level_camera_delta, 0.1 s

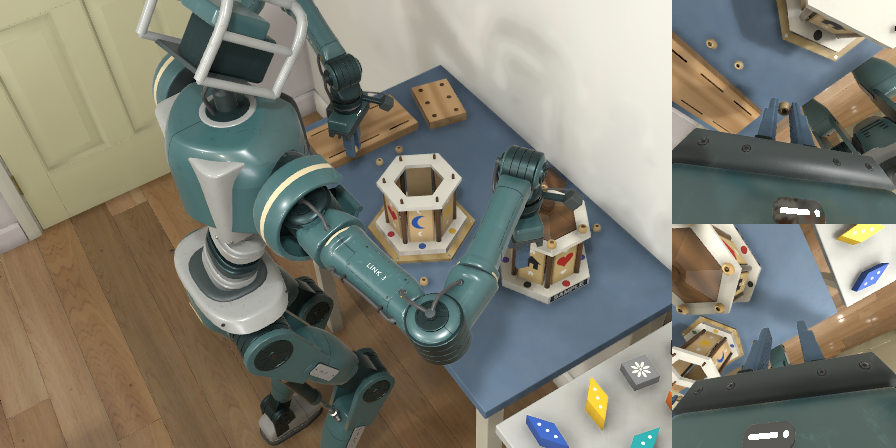R 182 1170 947, 0 100 0, 14 0 -99, 36. L -113 1268 1353, 0 100 0, -42 0 -91, 17. Base. Camera 1413, -9 74 66, 99 12 0

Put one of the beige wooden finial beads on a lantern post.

R500500500 L538476481500500500491 B500500500
